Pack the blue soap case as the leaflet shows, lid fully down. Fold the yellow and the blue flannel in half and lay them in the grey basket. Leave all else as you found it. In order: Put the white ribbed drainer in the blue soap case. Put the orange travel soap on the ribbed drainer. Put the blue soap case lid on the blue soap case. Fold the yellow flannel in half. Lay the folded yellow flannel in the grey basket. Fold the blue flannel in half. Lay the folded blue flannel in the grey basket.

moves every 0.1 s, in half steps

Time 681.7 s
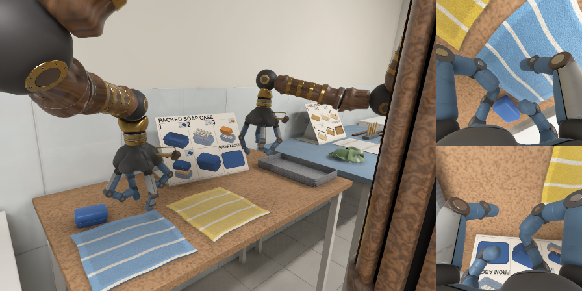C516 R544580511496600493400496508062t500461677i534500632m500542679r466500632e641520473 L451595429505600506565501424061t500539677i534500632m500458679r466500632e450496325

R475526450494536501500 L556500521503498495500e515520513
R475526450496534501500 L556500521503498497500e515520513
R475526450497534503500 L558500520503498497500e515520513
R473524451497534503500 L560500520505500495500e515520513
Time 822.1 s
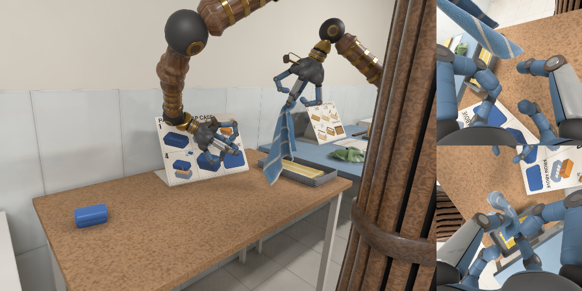C516 R570530511464591519546499589002t500491678i534500632m500512679r466500632e681522476 L521578510588547503503501400047t500532677i534500632m500465679r466500632e482479430

hold
hold
hold
hold
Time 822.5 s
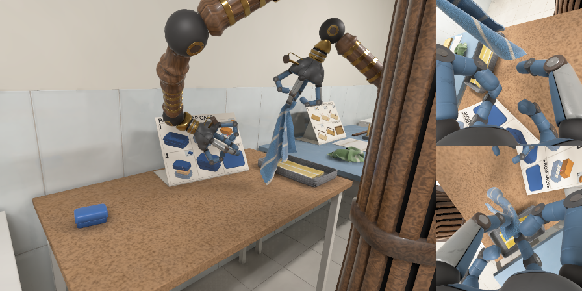C516 R570530511464591519546499589002t500491678i534500632m500512679r466500632e681522476 L521578510588547503503501400047t500532677i534500632m500465679r466500632e482479430

hold
hold
hold
hold
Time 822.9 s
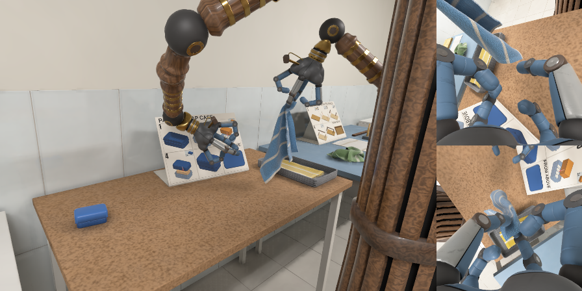C516 R570530511464591519546499589002t500491678i534500632m500512679r466500632e681522476 L521578510588547503503501400047t500532677i534500632m500465679r466500632e482479430

hold
hold
hold
hold
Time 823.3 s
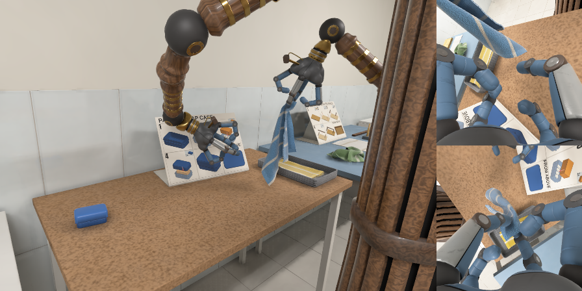C516 R570530511464591519546499589002t500491678i534500632m500512679r466500632e681522476 L521578510588547503503501400047t500532677i534500632m500465679r466500632e482479430

hold
hold
hold
hold
